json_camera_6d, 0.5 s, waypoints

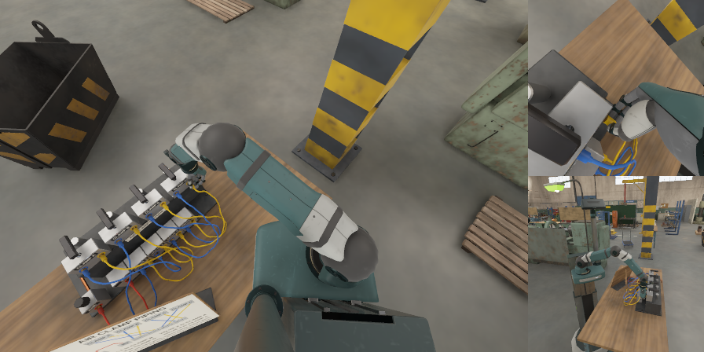R -321 41 892, -42 75 52, 59 -21 78, 6, tips 11 37 123, 22 59 125, 3 58 126. Base. Head 3 63. Camera 1812, 0 -46 -89
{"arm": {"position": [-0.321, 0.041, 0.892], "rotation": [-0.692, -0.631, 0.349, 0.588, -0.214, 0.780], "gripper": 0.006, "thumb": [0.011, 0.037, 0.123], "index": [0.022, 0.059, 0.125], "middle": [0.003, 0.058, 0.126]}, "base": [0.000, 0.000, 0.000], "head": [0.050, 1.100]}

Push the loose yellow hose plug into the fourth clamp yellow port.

{"arm": {"position": [-0.335, 0.032, 0.891], "rotation": [-0.693, -0.641, 0.330, 0.577, -0.218, 0.787], "gripper": 0.000, "thumb": [0.017, 0.058, 0.115], "index": [0.020, 0.045, 0.120], "middle": [0.005, 0.049, 0.122]}, "base": [0.000, 0.000, 0.000], "head": [0.051, 1.100]}
